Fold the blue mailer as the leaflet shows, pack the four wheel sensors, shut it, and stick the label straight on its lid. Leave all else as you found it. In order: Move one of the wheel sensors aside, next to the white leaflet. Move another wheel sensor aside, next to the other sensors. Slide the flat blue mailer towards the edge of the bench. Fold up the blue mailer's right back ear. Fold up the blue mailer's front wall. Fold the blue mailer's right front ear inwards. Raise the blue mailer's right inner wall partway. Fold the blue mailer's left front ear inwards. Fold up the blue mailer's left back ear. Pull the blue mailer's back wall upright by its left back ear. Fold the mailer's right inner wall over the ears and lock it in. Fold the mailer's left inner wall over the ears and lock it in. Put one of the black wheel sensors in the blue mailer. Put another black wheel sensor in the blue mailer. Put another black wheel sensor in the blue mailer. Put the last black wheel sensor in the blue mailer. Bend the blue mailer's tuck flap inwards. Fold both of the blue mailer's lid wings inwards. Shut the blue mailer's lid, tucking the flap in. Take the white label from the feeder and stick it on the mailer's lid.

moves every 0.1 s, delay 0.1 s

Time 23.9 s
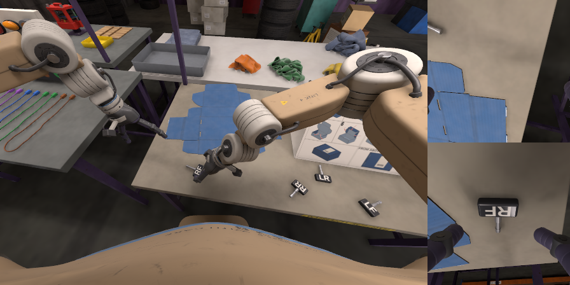C556 R490621304458588521456500410070t500456646i500543647e567537304 L437605326521598500402521499126t500575646i500426647e386534289 E500555

hold
R499514502500496500500
R496527505500492500500
R496526505501494500500
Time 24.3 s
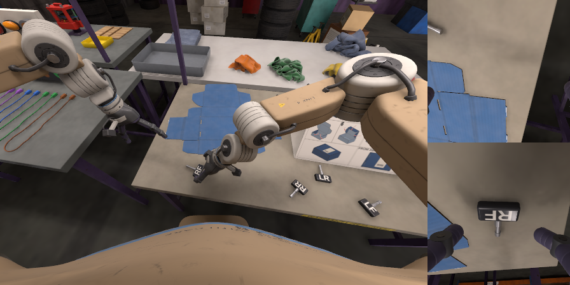C555 R489625305457588519459500409070t500456646i500543647e568539304 L437605326521598500402521499126t500575646i500426647e386534289 E500555

R496518502
R496513501
R495511501500500500500t500506500i500494500
R498506501t500512500i500488500
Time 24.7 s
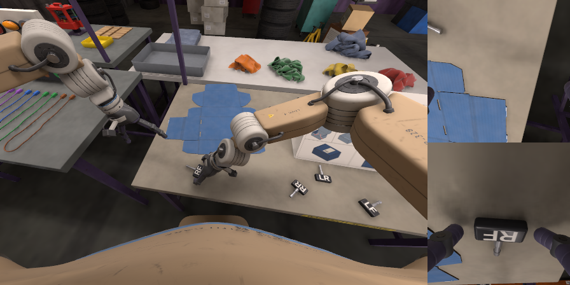C556 R487633307457588518462500407070t500456646i500543647e566547303 L437605326521598500402521499126t500575646i500426647e386534289 E500555

R500502499t500512500i500488500
Rt500503500i500496500
Rt500503499i500492499
Rt500508498i500485497
Rt500513497i500479496
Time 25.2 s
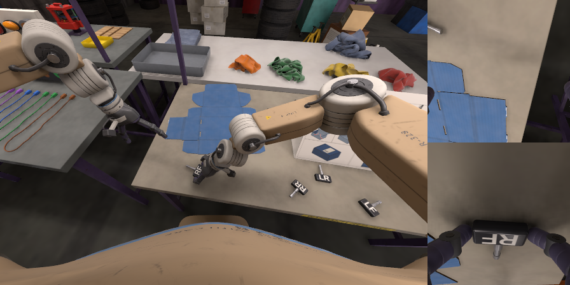C555 R486634307457588517463500407053t500466646i500536646e566548303 L437605326521598500402521499126t500575646i500426647e386534289 E500555

hold
Rt500514497i500479496
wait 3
R503487499
R509478497
R530481492e527484502
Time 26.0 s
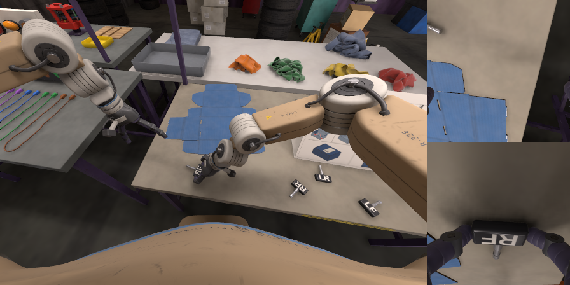C556 R486633307457588518462500407050t500467646i500534646e566547303 L437605326521598500402521499126t500575646i500426647e386534289 E500555

R552491486500499500500e548489499
R564495484e560493493
R564497484e564497487
R564497485e566498479
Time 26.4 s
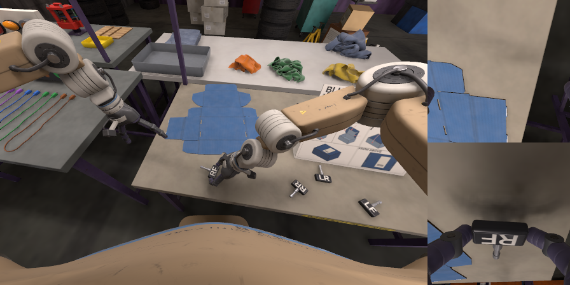C556 R505628302456588518463500407050t500467646i500534646e584542303 L437605326521598500402521499126t500575646i500426647e386534289 E500555

R565497484e568498470
R564497485e567499460
R565498485e567499449
R564498485500499500500e562496440
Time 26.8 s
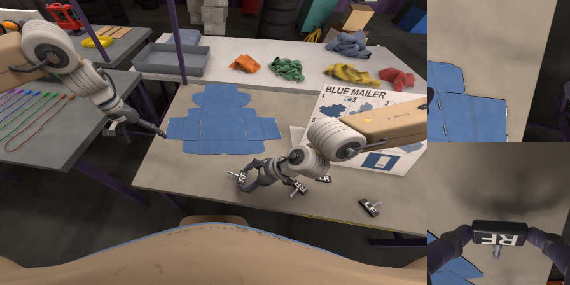C556 R532627296456588518463500407050t500467646i500534646e612541290 L437605326521598500402521499126t500575646i500426647e386534288 E500555

R565498485
R564497485
R563497485500499499500
R564498485
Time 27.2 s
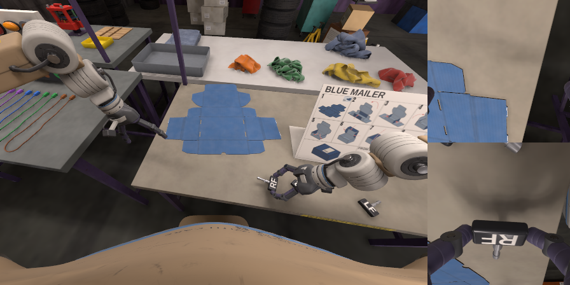C555 R558626291456588517464500407050t500467646i500534646e636540262 L437605326521598500402521499126t500575646i500426647e385534289 E500555

R564498485
R565498484
R564498484
R564498484499499499500e495505460
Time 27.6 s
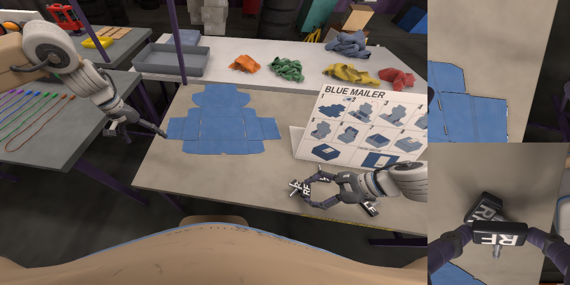C555 R585626284456588517465501406050t500467646i500534646e643540230 L437605326521598500402521499126t500575646i500426647e385534289 E500555

R560500484 L500499501t500495500i500506500
R537511490 L504502507503500500500t500488500i500512500e504497503
R514522497 L508504515507500500500t500488500i500512500e505494504
R502521500 L510506519508500500500t500490500i500511500e508494505
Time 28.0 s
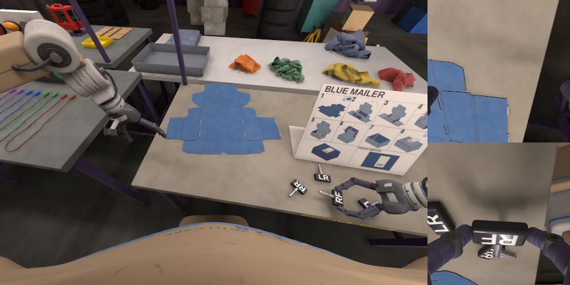C555 R608627279455588516466500406050t500467646i500534646e641541218 L437605328521598501402521500119t500569646i500433647e386533290 E500555

R500514499t500510498i500484497 L511506520508500499500t500493500i500511500e507496506
R499506499t500504499i500495499e500500503 L511506518508500499500t500495500i500511500e509500506
Rt500499500i500501500e500500502 L510505518508500500500t500495500i500511500
Rt500497500i500503500 L510507518507500500500t500494500i500504500
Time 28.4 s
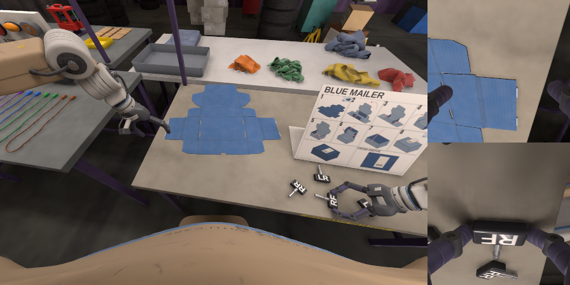C555 R608635279456588516466500406051t500467646i500534646e642542221 L442609336521597512402521502093t500557646i500447647e389532292 E500555

R500496499t500495500i500505500 L511505519507500499500t500493500i500504500
R506480497t500492500i500508500 L511506519507500500500t500499500i500501500
R511465496501501500500 L510505519507499500500t500496500i500514499
R506468505500504500500t500493500i500507500 L510505518507500500500t500498500i500501500
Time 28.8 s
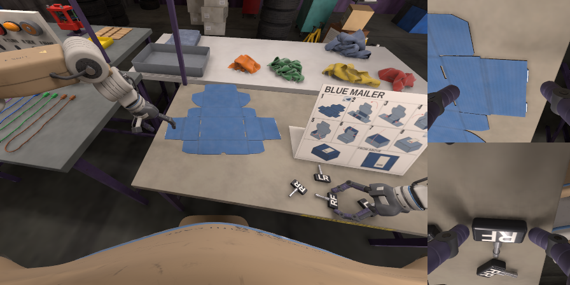C555 R610632278456589516466500406062t500461646i500539646e641542219 L447612345521595521402521504081t500550646i500453647e394534294 E500555

R495478519500509500500 L510506519507500500500t500496500
R480488535500514500500 L511507520507500500500i500495500
R469492544500518500500 L511506519507500500500
R461490545500520501500 L511506519507500500500
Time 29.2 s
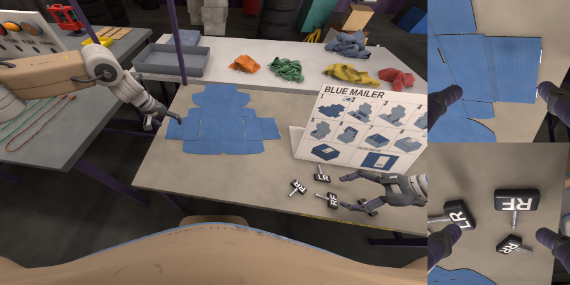C555 R608622286459589522454500411075t500454646i500546646e642541220 L452615354521593530402520506076t500547646i500455647e399537297 E500555

R459485542501520501500 L511505519506500500500
R457480541501520502500 L511505519506499500500
R457479539501519503500 L510506518507499500500
R457479540502519503500 L511506519507500500500
